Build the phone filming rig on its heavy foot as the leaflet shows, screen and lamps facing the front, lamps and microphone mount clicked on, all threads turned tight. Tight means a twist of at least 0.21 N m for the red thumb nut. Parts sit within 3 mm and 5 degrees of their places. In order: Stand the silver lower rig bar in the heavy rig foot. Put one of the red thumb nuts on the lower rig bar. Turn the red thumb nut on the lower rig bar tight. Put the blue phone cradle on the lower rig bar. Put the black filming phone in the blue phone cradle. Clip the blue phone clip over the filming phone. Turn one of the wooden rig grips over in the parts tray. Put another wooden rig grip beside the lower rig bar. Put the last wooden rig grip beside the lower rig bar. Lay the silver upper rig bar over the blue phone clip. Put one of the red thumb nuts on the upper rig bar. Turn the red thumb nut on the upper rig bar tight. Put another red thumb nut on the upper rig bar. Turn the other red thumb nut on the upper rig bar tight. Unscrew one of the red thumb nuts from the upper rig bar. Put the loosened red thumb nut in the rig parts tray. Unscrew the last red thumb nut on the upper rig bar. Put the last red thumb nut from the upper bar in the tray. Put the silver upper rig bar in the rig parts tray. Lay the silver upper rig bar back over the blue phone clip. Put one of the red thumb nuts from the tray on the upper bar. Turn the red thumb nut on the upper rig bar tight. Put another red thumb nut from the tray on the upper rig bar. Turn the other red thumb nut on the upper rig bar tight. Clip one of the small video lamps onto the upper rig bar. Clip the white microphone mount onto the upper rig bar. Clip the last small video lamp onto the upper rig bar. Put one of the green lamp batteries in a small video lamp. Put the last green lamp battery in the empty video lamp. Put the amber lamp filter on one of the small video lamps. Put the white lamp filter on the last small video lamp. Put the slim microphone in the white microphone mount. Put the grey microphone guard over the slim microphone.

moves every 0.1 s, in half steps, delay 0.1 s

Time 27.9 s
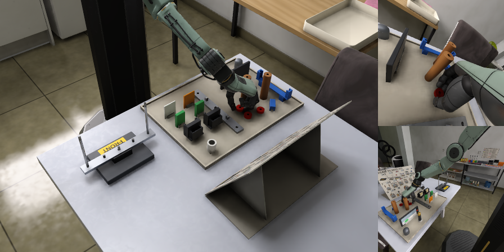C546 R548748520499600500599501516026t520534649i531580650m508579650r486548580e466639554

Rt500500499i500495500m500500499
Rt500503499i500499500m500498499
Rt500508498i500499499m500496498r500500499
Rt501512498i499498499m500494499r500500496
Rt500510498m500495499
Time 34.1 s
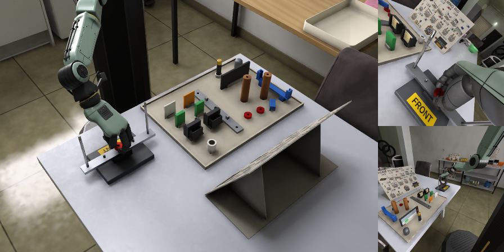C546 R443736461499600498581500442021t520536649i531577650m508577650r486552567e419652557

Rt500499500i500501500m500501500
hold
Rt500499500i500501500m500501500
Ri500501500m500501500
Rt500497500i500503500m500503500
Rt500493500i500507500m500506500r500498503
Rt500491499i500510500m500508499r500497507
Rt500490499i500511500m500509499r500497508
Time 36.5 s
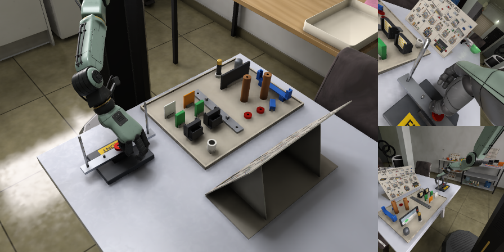C546 R455737456500600501581501442049t527522649i531591650m508590650r486549579e423649549

R472498478t490499500
R467500493t493495500
R469502507t495492501
R474502518t499492501
R484502525t501492501
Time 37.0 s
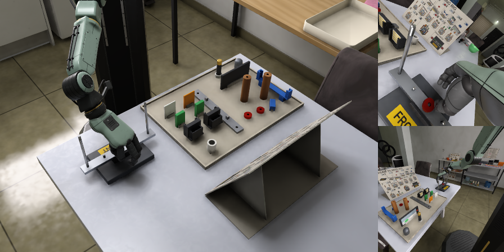C546 R449736452500600500581500442043t515528648i531591650m508590650r486549579e420647545

R494500529t504493501
R505500530t505494500
R516500526t507497500
R523502519t508500500
R529502508t507503500
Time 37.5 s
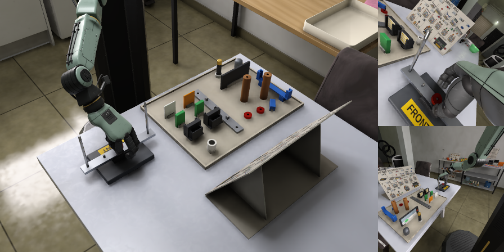C546 R448736459500600500581500442055t515516648i531591650m508590650r486549579e420651553

R532500495t505505500
R524498482t502506500
R516498475t500507500
R508498471t497508500
R497496466t494508500
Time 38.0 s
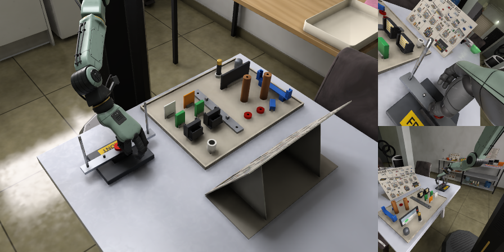C546 R454737458500600501581501442054t526517649i531591650m508590650r486549579e422650551

R483498468
R472498476t489501500
R466502491t488496500
R466502503t490491500
R472502516t494488500
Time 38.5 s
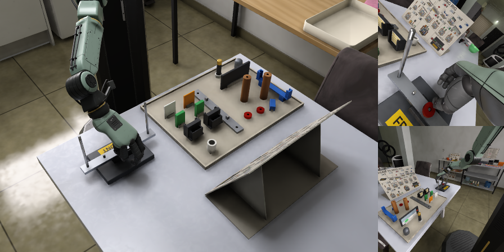C546 R451736451500600500581500442039t520532648i531591650m508591650r486549579e421647545

R482502527t498488501
R492500529t502491501
R502500528t504495501
R513500522t505498500
R523502517t505500500
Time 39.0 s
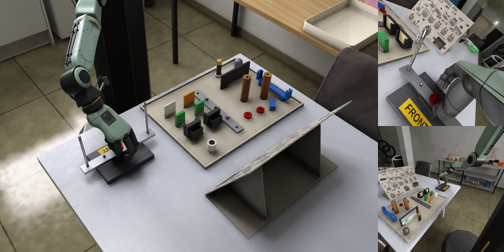C546 R447736458500600500581500442054t514517649i531591650m508591650r486549579e420650552

R527502506t505503500
R530500495t503505500
R526498484t502508500
R518498475t501509500
R507498467t498511499
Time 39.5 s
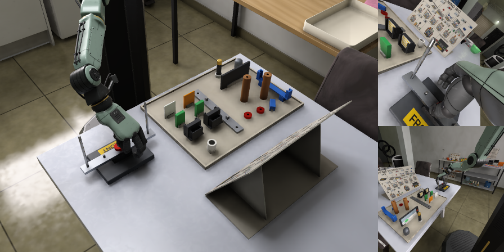C546 R453737459500600501581501442058t522514649i531591650m508590650r486549579e422651553

R495498466t496509499
R483498468t491509499
R473498472
R466500489t488497500
R466500503t491493501
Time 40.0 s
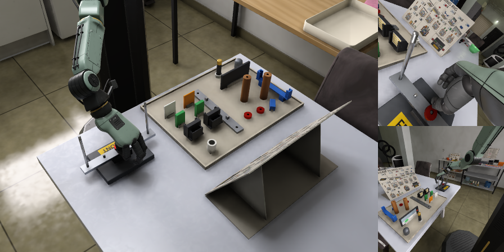C546 R453736452500600501581500441040t523532647i531591650m508591650r486549579e422647545

R472502516t494490501
R482502525t498489501
R492500529t502491501
R503500530t505494501
R516500524t506497501
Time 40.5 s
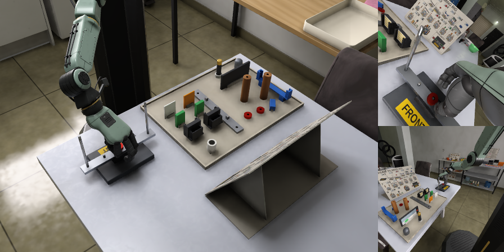C546 R446736456500600500581500442051t512520648i531591650m508591650r486549579e420649550

R523500517t506500500
R527502506t505503500
R529500494t504505500
R524498482t502507500
R516498475t500508499
